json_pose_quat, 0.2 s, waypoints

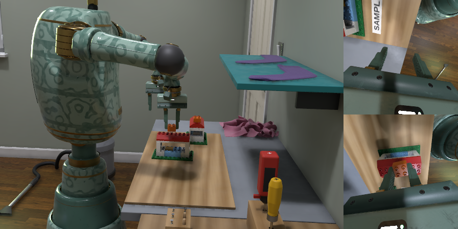R 352 -26 140, 1 0 -100, -100 -9 -1, 31. L 270 286 130, 0 1 -100, -100 2 0, 63. Base. Camera 432 -1426 551, -6 97 -25, 100 6 2
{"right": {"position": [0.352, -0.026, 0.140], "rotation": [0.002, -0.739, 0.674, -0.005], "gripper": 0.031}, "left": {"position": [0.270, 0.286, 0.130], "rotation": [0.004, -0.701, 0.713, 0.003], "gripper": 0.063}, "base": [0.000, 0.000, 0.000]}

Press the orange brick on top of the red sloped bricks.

{"right": {"position": [0.332, -0.006, 0.137], "rotation": [0.005, -0.706, 0.708, -0.002], "gripper": 0.000}, "left": {"position": [0.270, 0.285, 0.131], "rotation": [0.002, -0.698, 0.716, -0.003]}, "base": [0.000, 0.001, 0.001]}
